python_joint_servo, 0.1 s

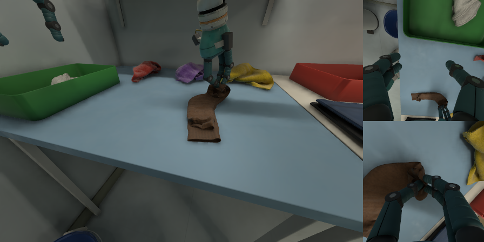R joints 114 66 -101 110 -100 83 -36, 499 -269 55, 10 -35 -93, 25 -90 37, 0, tips 0 -9 146, 12 7 148, -12 7 147. L joints 106 55 -63 86 -88 100 26, 560 151 176, 1 0 -100, 87 -50 1, 90, tips 0 54 145, 12 -53 147, -12 -53 147. Torso joints 409. Base. Head -20 35. Camera 182 -30 174, 77 -28 -58, -34 -94 0
right.servo_j([1.989, 1.159, -1.758, 1.923, -1.741, 1.451, -0.624])
right.gripper.move(0.000)
right.move_thumb(0.000, -0.009, 0.146)
right.move_index(0.012, 0.007, 0.148)
right.move_middle(-0.012, 0.007, 0.147)
left.servo_j([1.853, 0.954, -1.098, 1.508, -1.532, 1.741, 0.453])
left.gripper.move(0.090)
left.move_thumb(0.000, 0.054, 0.145)
left.move_index(0.012, -0.053, 0.147)
left.move_middle(-0.012, -0.053, 0.147)
torso.move(0.409)
base.move(0.000, 0.000, 0.000)
head.move(-0.349, 0.619)

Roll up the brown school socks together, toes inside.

right.servo_j([2.012, 1.075, -1.788, 1.940, -1.795, 1.541, -0.536])
right.move_thumb(0.000, 0.000, 0.143)
right.move_index(0.012, -0.001, 0.144)
right.move_middle(-0.012, 0.000, 0.145)
